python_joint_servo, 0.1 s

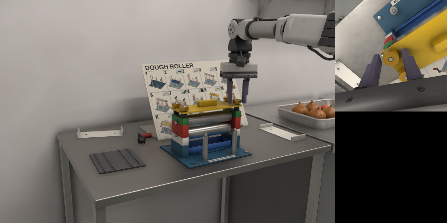R joints -62 104 85 109 -105 -90 15, 701 47 173, 0 0 -100, 89 46 0, 37. Torso joints 687. Base. Camera 507 1091 400, 38 -89 -25, -92 -39 0
arm.servo_j([-1.084, 1.816, 1.483, 1.910, -1.829, -1.571, 0.254])
arm.gripper.move(0.037)
torso.move(0.687)
base.move(0.000, 0.000, 0.000)

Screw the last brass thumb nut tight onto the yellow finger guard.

arm.servo_j([-1.086, 1.855, 1.511, 1.910, -1.857, -1.533, -0.232])
